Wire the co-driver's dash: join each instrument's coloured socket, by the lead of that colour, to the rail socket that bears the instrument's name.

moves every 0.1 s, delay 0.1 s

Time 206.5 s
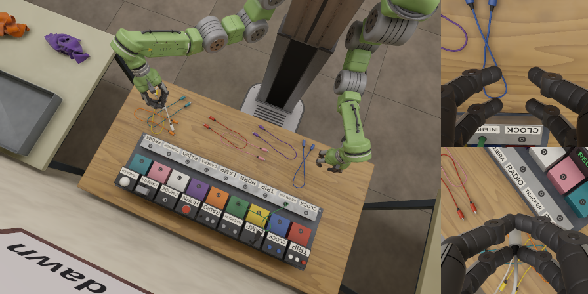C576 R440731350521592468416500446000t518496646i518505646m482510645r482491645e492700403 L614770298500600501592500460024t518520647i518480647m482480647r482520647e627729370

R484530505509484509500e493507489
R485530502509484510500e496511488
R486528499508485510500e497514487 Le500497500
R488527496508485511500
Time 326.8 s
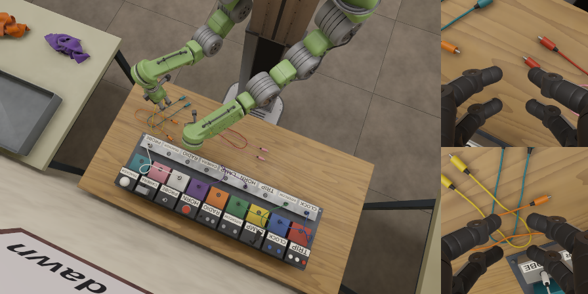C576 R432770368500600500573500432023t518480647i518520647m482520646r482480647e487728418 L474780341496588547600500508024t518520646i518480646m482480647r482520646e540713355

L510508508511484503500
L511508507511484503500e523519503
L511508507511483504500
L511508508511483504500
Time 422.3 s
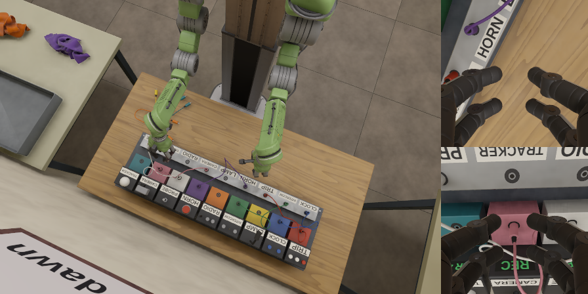C576 R435778309489596474592500460024t518480647i518520646m482520647r482480647e463737397 L540770295500600500492500600024t518520647i518480646m482480646r482520647e558720369

R503481509509500496500
R501491505
hold
hold
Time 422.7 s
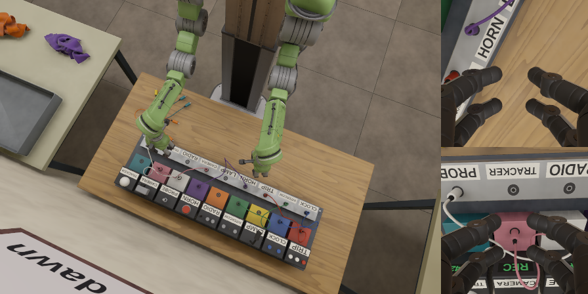C576 R436770313495599487592499460024t518480647i518520646m482520647r482480647e461730392 L540770295500600500492500600024t518520647i518480646m482480646r482520647e558720369

B499500500
B491496500
B478489500
B463482500
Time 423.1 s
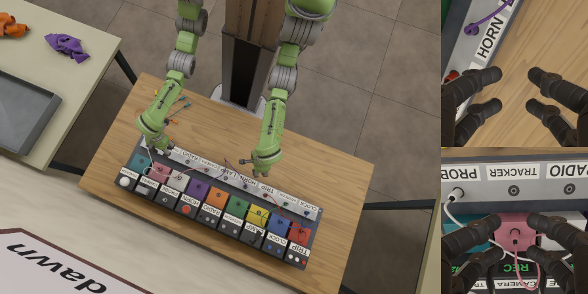C576 R436770313495599488592500460024t518480647i518520646m482520647r482480647e461730393 L540770295500600500492500600024t518520647i518480646m482480646r482520647e558720370

B454478500
B452478500
B458480500
B471486500
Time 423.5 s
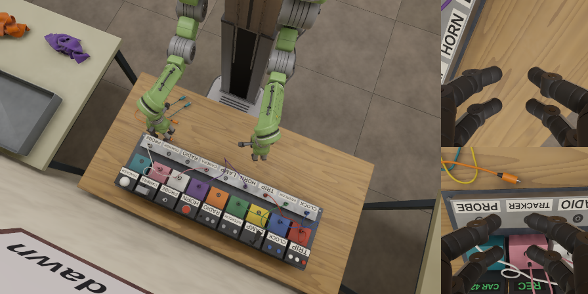C576 R436769334495599487592499460024t518480647i518520646m482520647r482480647e461730412 L539769316500600499492501600024t518520647i518480646m482480646r482520647e558720390

B487494500
hold
hold
hold
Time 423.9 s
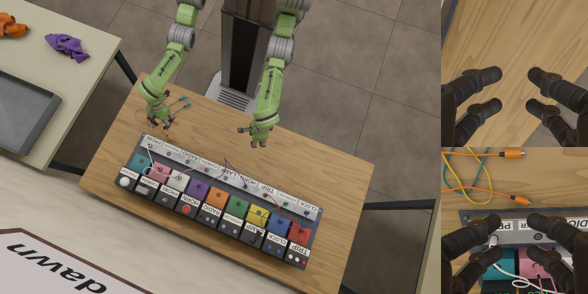C576 R435769343495599487592499460024t518480647i518520646m482520647r482480647e460730420 L539769325500600499492501600024t518520647i518480646m482480646r482520647e557720397

hold
hold
hold
hold
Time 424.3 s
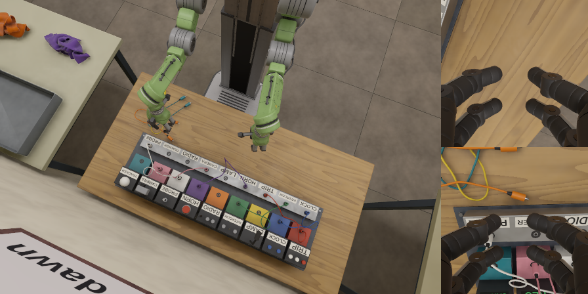C576 R436770341495599488592500460024t518480647i518520646m482520647r482480647e460730420 L539770323500600500492500600024t518520647i518480646m482480646r482520647e557720398

hold
hold
hold
R502502505503505498500
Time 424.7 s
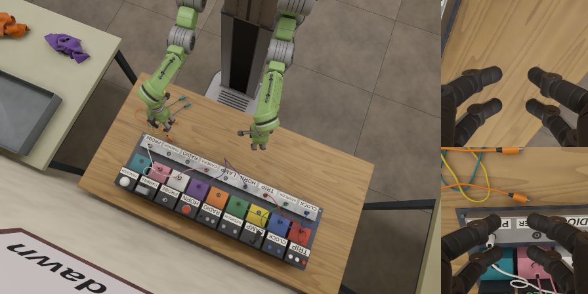C576 R435770341495599488592499460024t518480647i518520646m482520647r482480647e460730420 L539770323500600500492500600024t518520647i518480646m482480646r482520647e557720397

R503504509507510497500
R503506509510514495500
R502507507510515494500
R501508506510516493500
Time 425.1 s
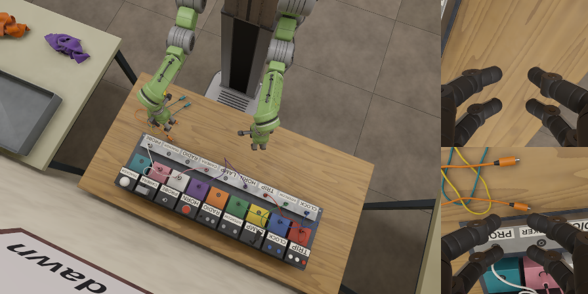C576 R436772343498600496586500450024t518480647i518520646m482520647r482480647e460727417 L539769323500600499492501600024t518520647i518480646m482480646r482520647e557720398

R501507506510516492500
R502507507510516491500
R502507508509515491500
R501507508508515491500
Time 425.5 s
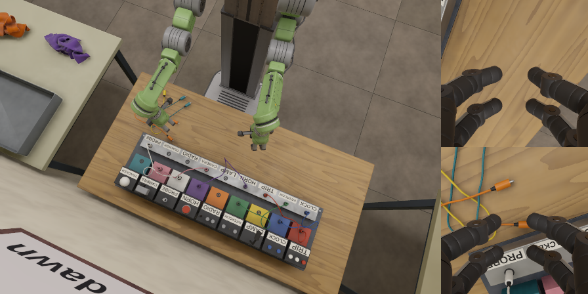C576 R437775346510599510573500431024t518480647i518520646m482520647r482480647e456721412 L539770323500600500492500600024t518520647i518480646m482480646r482520647e557720397

R500507508508516491500
R500507508508516490500
R500508508507516489500
R500508507506515489500
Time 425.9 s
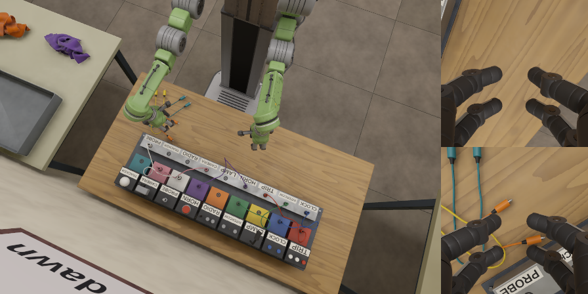C576 R438778349526595518555500417024t518480647i518520646m482520647r482480647e452717409 L539769323500600500492500600024t518520647i518480646m482480646r482520647e557720398

R500508507505515489500
R500508508504516489500
R499508509504516488500
R499508509504516488500
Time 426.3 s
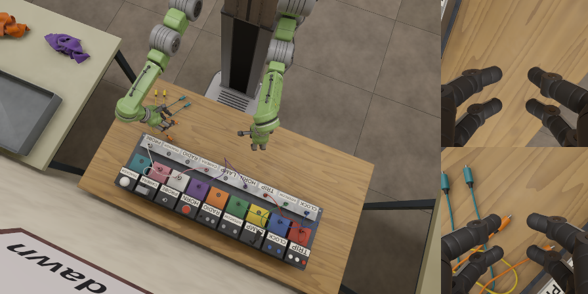C576 R438782352545588517536500407024t518480647i518520646m482520647r482480647e446715409 L539770323500600500492500600024t518520647i518480646m482480646r482520647e557720398

R499509508503516488500e487505505
R499510509502516488500e489513509 Le500500498
R498509509501515488500
R499509509500515487500
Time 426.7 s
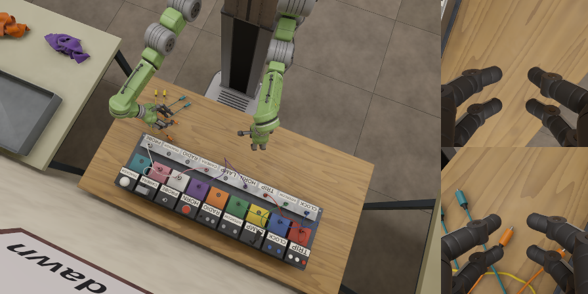C576 R438785354562578509513500401024t518480647i518520646m482520647r482480647e441717411 L539770323500600500492500600024t518520647i518480646m482480646r482520647e557720398

R499509508500516487500
R499511509500516488500
R499511508499516488500
R499512508498516488500
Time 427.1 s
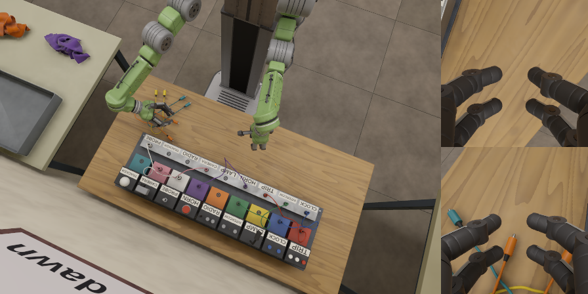C576 R438789357576565493491500400024t518480647i518520646m482520647r482480647e437721416 L539769323500600500492500600024t518520647i518480646m482480646r482520647e557720398

R498512507497516488500
R499513507497514489500
R499511506497512491500
R500507504498507495500
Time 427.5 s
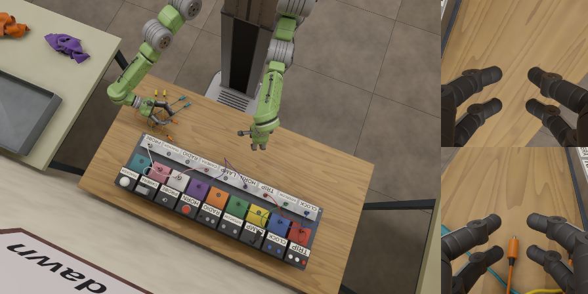C576 R437794359582551474470501405024t518480647i518520646m482520647r482480647e435726423 L539769323500600500492500600024t518520647i518480646m482480646r482520647e557720398

hold
hold
hold
hold
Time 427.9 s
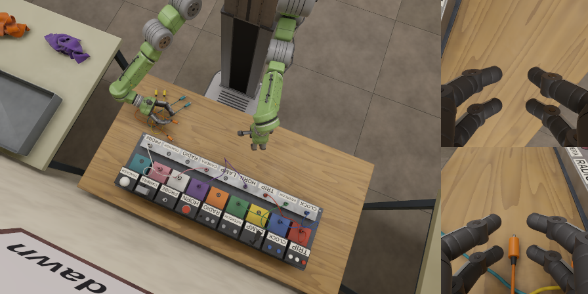C576 R437796360582547468464500407024t518480647i518520646m482520647r482480647e435728424 L539770323500600500492500600024t518520647i518480646m482480646r482520647e557720397

hold
R501499502
hold
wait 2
R503507500500501502500t500503500i500498500m500497500r500503500 Le500495500
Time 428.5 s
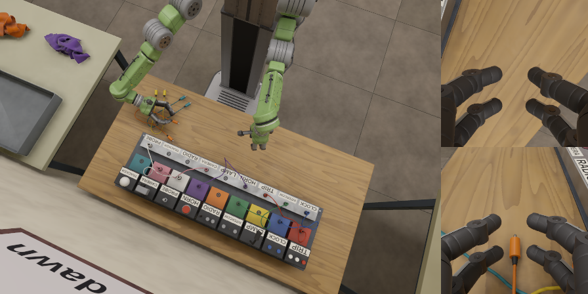C576 R437796360582547468464501407024t518480647i518520646m482520647r482480647e435728425 L539769323500600500492500600024t518520647i518480646m482480646r482520647e557720397

R505515501501501504500t500503499i500496499m500495499r500505499
R505517501502501505500t500511496i500484494m500484494r500517494
R502512501502501505500t500501500i500498500m500498500r500502500
R501506500501501503500t500507498i500491497m500490496r500510496
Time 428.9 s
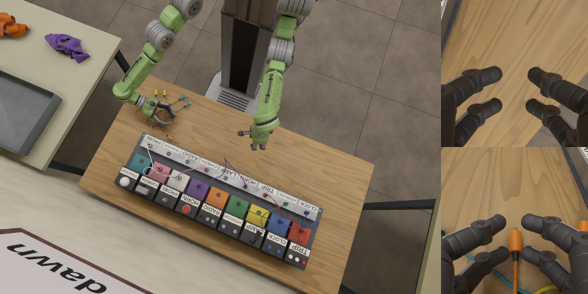C576 R438802360580552468463500407008t518487644i518511644m482511644r482490644e437730425 L539770323500600500492500600024t518520647i518480646m482480646r482520647e557719398

R501502501t500496502i500506503m500506503r500493503
hold
Rm500507503
Rr500497501
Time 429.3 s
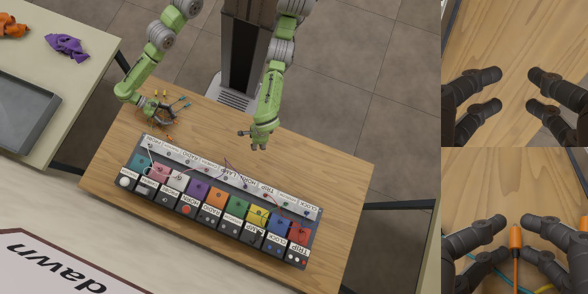C576 R438803360579553468462500407014t518485646i518515646m482514646r482486646e438730426 L539770323500600500492500600024t518520647i518480646m482480646r482520647e557719398

hold
R501500501t500502500i500498500m500497500r500503500
Rt500504500i500496500m500495500r500505500
Rt500504500i500496500m500495500r500505500
Rt500504500i500496500m500495500r500505500
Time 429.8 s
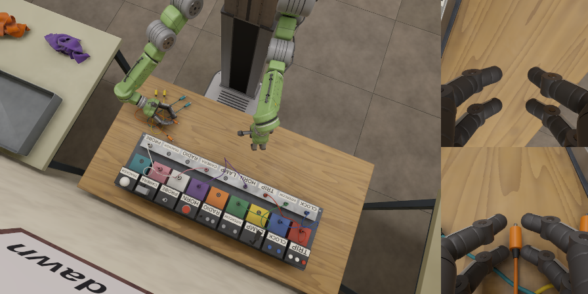C576 R438803360579553468462500407011t518487646i518514646m482513647r482487647e438731426 L539770323500600500492500600024t518520647i518480646m482480646r482520647e557719398

Rt500504500i500496500m500495500r500505500
Rt500504500i500496500m500495500r500505500
Rt500504500i500495500m500499499r500501499
Rt500504500i500495500m500500499r500500499
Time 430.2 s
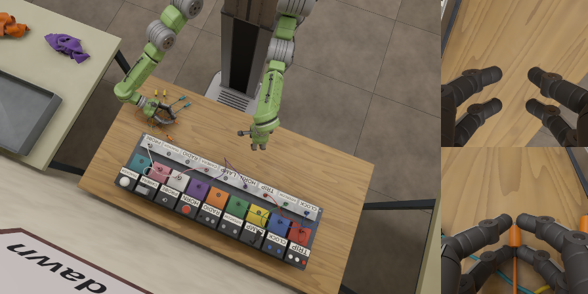C576 R438803360578553468462500407002t518491646i518509646m482509648r482491648e438731426 L539770323500600500492500600024t518520647i518480646m482480646r482520647e557719398

Rt500502500i500498500m500497499r500503499
Rt500505497i500491495m500487495r500513495
Rt500514492i500478487m500474487r500526487
Rt500510495i500485492m500481491r500519491
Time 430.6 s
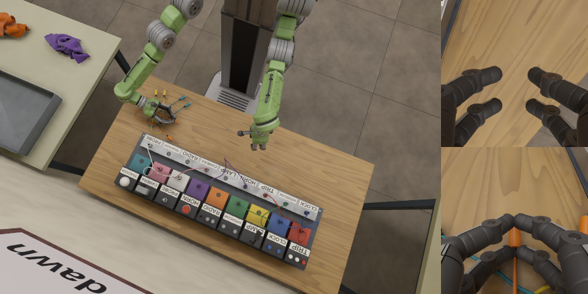C576 R438803360579553468462500407000t518494646i518506646m482509647r482491647e438731426 L539770323500600500492500600024t518520647i518480646m482480646r482520647e557719398

Rt500502499i500496498m500491496r500509496
Rt500499499i500499499m500494497r500507497
R501498501t500504498i500494497m500491496r500509496e499494498
R501492501t500506498i500492497m500490496r500510496
